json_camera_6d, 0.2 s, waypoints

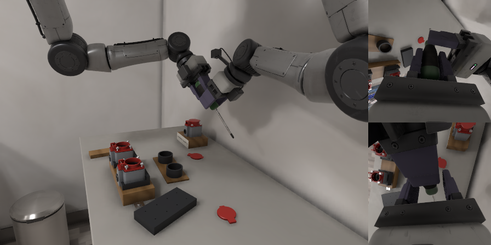R 82 -66 686, -51 55 66, 70 -19 69, 50. L 63 -93 696, 47 85 -23, 54 -49 -68, 29. Base. Camera 372, 4 -95 -30
{"right": {"position": [0.082, -0.066, 0.686], "rotation": [-0.507, -0.813, 0.285, 0.696, -0.191, 0.692], "gripper": 0.050}, "left": {"position": [0.063, -0.093, 0.696], "rotation": [0.695, -0.195, 0.693, 0.544, -0.487, -0.683], "gripper": 0.029}, "base": [0.000, 0.000, 0.000]}

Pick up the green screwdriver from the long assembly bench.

{"right": {"position": [0.095, -0.079, 0.671], "rotation": [-0.508, -0.813, 0.285, 0.696, -0.192, 0.692], "gripper": 0.050}, "left": {"position": [0.064, -0.094, 0.696], "rotation": [0.695, -0.195, 0.692, 0.544, -0.488, -0.683], "gripper": 0.000}, "base": [0.000, 0.000, 0.000]}
